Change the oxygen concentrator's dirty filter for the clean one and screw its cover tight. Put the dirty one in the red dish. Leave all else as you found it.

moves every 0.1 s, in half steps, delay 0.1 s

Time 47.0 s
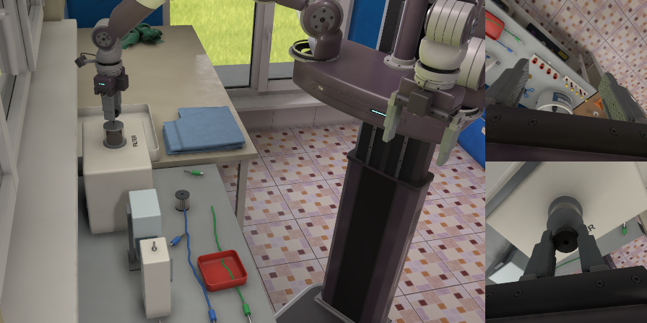C534 R421687569500600500520500598031e477588571 L585628451501600501574500433094e615530498

R515496481500518500500
R528496461500538500500e503474477 Le500502500
R538496446500562500500
R544500440499580502500
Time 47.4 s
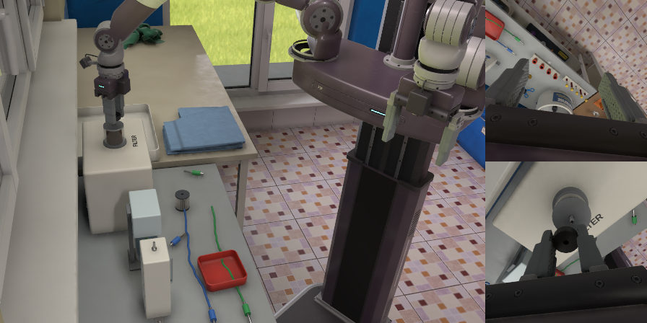C534 R425687562500600500544500590031e477584567 L585628451501600501574500433094e615530498

R540514447499588502500
R532532458498588499500
R518554475498588499500
R507570490498588499500
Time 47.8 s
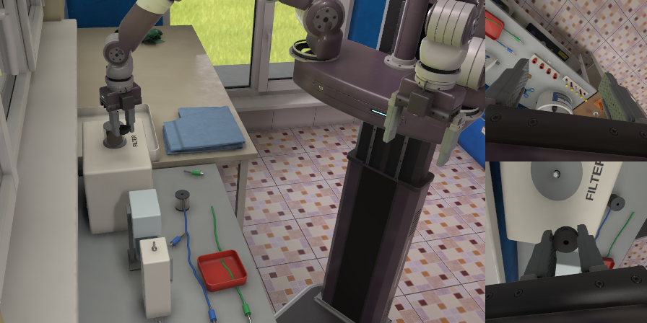C534 R431694553500600500589500546031e478585562 L585628451501600501574500433094e615530498

R504572497499574502500
R502564501499554502500
R504540502499528502500
R504518502
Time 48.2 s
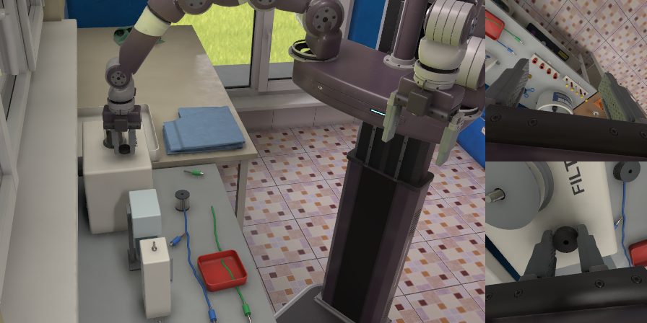C534 R431707553501600500600499507031e476596561 L585628451501600501574500433094e615530498

R503502499
R503498499500500500517
hold
hold
